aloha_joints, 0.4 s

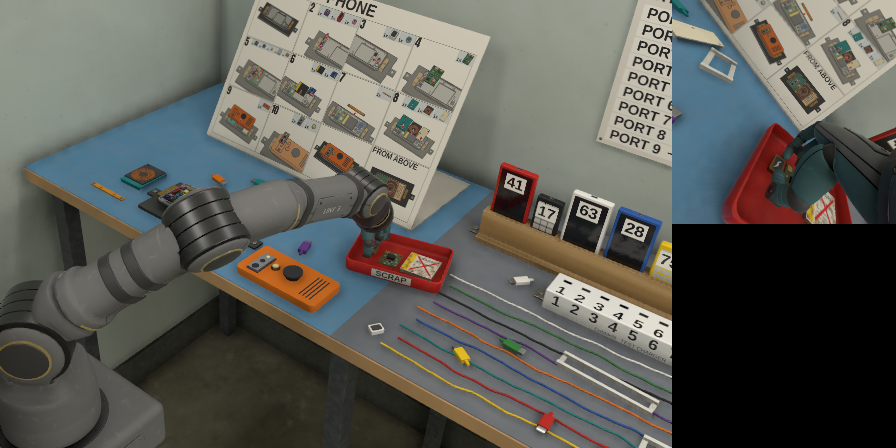R joints 51 51 48 74 -26 33 -17, 628 -158 13, 4 0 -100, 99 13 4, 9, tips 14 24 90, 15 54 92, 6 38 53. Torso joints 404. Base. Camera -326 -687 804, 69 45 -56, 58 -81 7
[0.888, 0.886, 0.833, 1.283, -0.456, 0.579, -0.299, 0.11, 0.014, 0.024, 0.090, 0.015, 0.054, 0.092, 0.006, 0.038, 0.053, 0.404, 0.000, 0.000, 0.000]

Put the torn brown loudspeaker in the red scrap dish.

[0.886, 0.894, 0.827, 1.291, -0.460, 0.564, -0.299, 0.00, 0.014, 0.030, 0.087, 0.016, 0.046, 0.088, 0.006, 0.038, 0.053, 0.404, 0.000, 0.000, 0.000]
